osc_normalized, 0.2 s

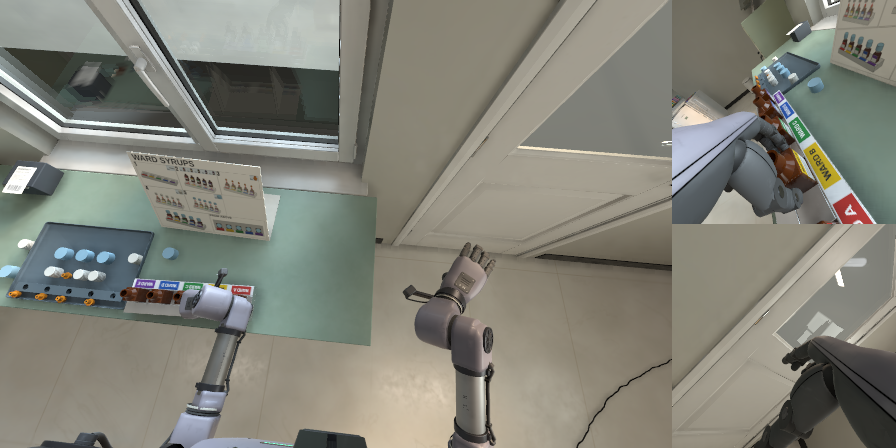R 390 -304 244, 37 -38 -85, 75 -42 52, 96, tips 15 -12 123, 26 105 124, 5 106 125, -16 106 122, -40 102 103. L 244 411 80, 1 -1 -100, 4 -100 1, 49, tips 15 -15 124, 23 -79 125, 5 -79 125, -12 -41 57, -27 -38 52. Base. Camera 216 6 916, 36 4 -93, 10 -99 0

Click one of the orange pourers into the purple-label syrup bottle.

[0.000, 0.000, 0.000, 0.000, 0.000, 0.000, -1.00, 0.000, 0.000, 0.000, 0.000, 0.000, 0.000, 0.000, 0.000, 0.000, 0.000, 0.000, 0.000, 0.000, 0.000, 0.000, -0.001, 0.000, 0.021, 0.000, 0.000, 0.000, -0.18, 0.000, 0.000, 0.000, 0.000, 0.000, 0.000, 0.000, 0.000, 0.000, 0.001, 0.001, 0.025, 0.001, 0.003, 0.016, 0.000, 0.000, 0.000]
